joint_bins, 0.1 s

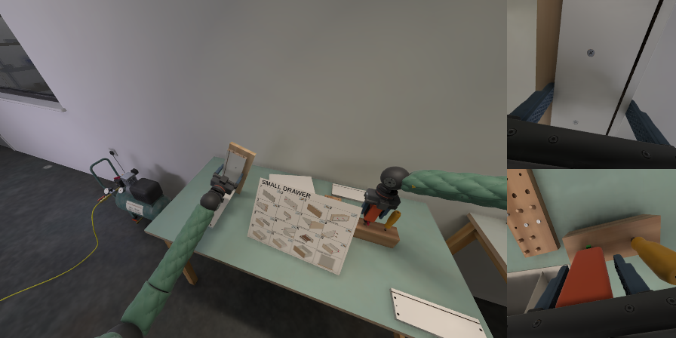R joints 99 75 -124 109 -97 64 56, 642 -530 154, 0 0 -100, -36 -93 0, 64. L joints 13 17 -22 103 5 -14 -2, 862 105 219, 92 -37 9, 33 89 31, 100. Torso joints 831. Base. Camera 149 -5 802, 78 0 -62, 0 -100 0

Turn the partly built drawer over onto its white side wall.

128 128 128 128 128 128 128 148 126 125 131 127 133 130 134 208 128 128 128 128
